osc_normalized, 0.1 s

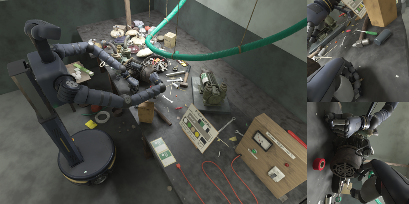R 737 -103 894, 74 49 -46, -43 87 24, 26, tips 15 26 125, 24 67 125, 6 67 126, -10 41 66, -21 39 59. L 559 -20 758, -6 -13 -99, -56 83 -7, 0, tips 16 -38 105, 19 -54 108, 7 -43 68, -10 -41 61, -21 -40 55. Base. Camera 33 -1117 1932, 37 57 -73, 83 -55 0

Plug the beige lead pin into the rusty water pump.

[0.000, 0.000, 0.000, 0.000, 0.000, 0.000, 0.46, 0.000, 0.000, 0.000, 0.000, 0.000, 0.000, 0.000, 0.000, 0.000, 0.000, 0.000, 0.000, 0.000, 0.000, 0.000, 0.000, 0.000, 0.000, 0.000, 0.000, 0.000, 1.00, 0.000, 0.000, 0.000, 0.000, 0.000, 0.000, 0.000, 0.000, 0.000, 0.000, 0.000, 0.000, 0.000, 0.000, 0.000, 0.000, 0.000, 0.000]
